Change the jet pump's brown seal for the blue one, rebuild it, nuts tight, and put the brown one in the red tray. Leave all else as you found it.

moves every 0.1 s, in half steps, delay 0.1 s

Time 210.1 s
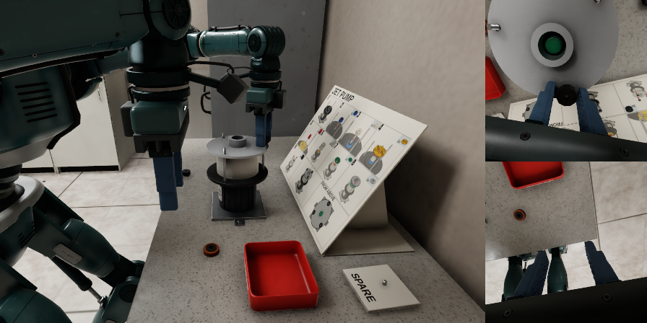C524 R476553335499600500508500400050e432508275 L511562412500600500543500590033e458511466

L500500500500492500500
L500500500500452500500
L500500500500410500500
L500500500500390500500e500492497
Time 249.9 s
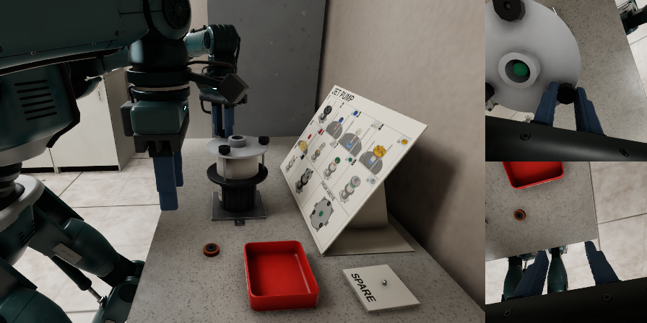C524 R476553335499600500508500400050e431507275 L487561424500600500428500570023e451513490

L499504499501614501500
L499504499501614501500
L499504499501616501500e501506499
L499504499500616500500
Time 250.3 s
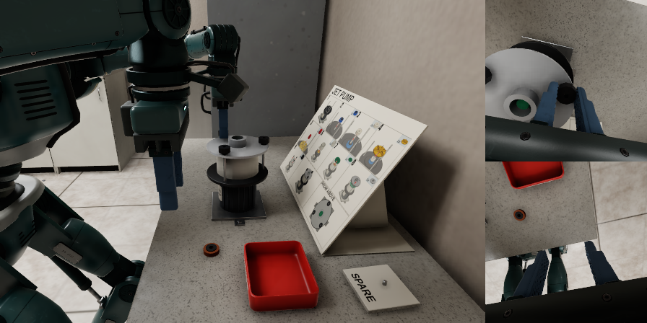C524 R476553335499600500508500400050e431507275 L487561424500600500514500599023e451515490

L497504500500606500510
L497504500501568501500
L500502500
L501500499500504500500
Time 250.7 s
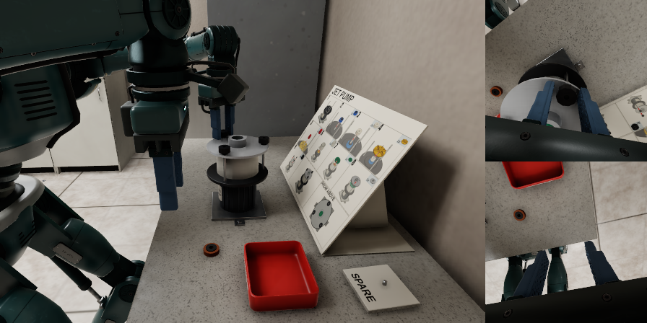C524 R476553335499600500508500400050e431507275 L486562424500600500568500574033e451516489

L500500500499492499500
L500500500499452499500e497488503
L500500500500410500500
L500498500500390500500
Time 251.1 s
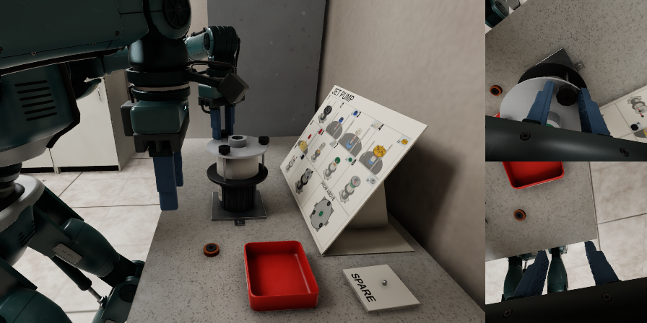C524 R476553335499600500508500400050e431507275 L486562424500600500558500581033e451515490

L500500500500388500500
L500500500500388500500e499494501
L500500500500386500500
L500500500500386500500
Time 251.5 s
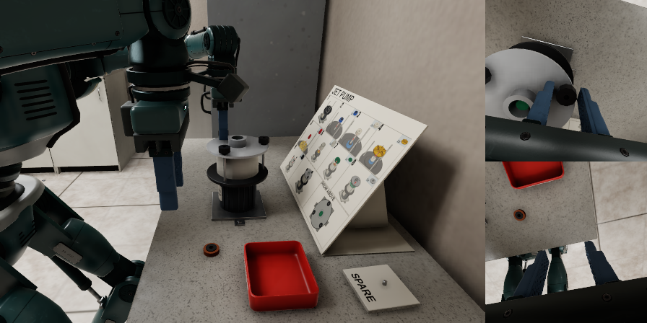C524 R476553335499600500508500400050e431507275 L486562424500600500471500596033e451514490

L500500500500386500500e500490497
L501500501500386500500
L500500500500386500500
L500500500500386500500e500488497
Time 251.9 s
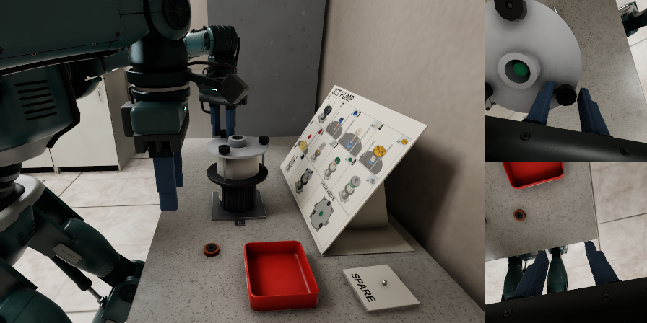C524 R476554334499600500508500400050e431507275 L487562424500600500414500551033e450512490

L500500500500386500500
L500500500500386500500
L500500500500386500500
L500500500500388500500e499488499
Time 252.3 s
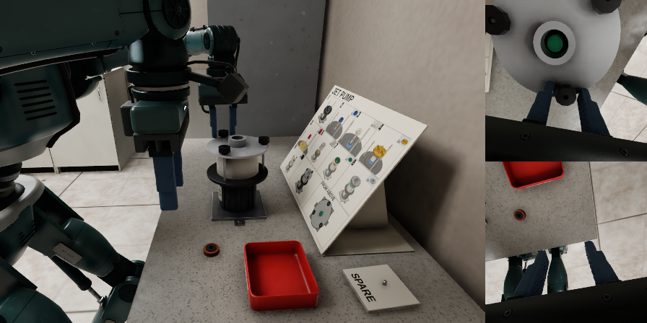C524 R476553334499600500508500400050e431507275 L486562424500600500405500470033e450511490

L500500500500388500500
L500500500500386500500
L500500500500386500500
L500500500500386500500e497488500
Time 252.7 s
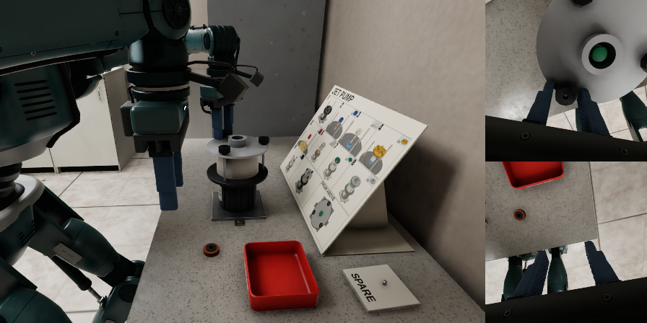C524 R476553335499600500508500400050e431507275 L487562424500600500468500405033e450509489

L500500500500386500500
L500500500500386500500
L500500500500388500500e497486500
L500500500499386499500
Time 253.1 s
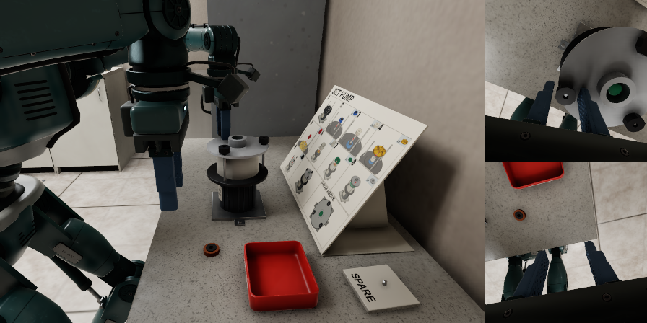C524 R476553335499600500508500400050e431507275 L486562424500600500549500413033e450506489

L500498500499386499500
L500500500500386500500e497486497
L500500500500394500500
L500500500500434500500
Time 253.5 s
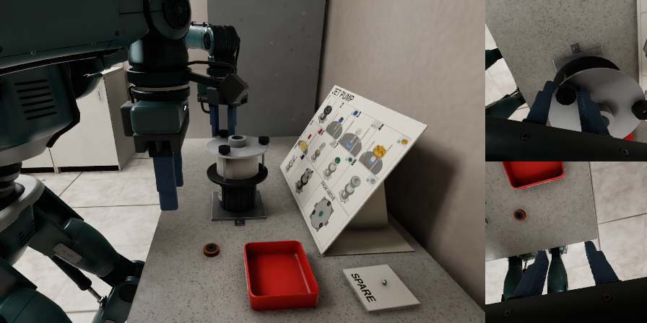C524 R476554335499600500508500400050e431507275 L486562424500600500595500468033e449504489

L500500500500476500500
L500500500500496500500
L500500500500500500467
hold
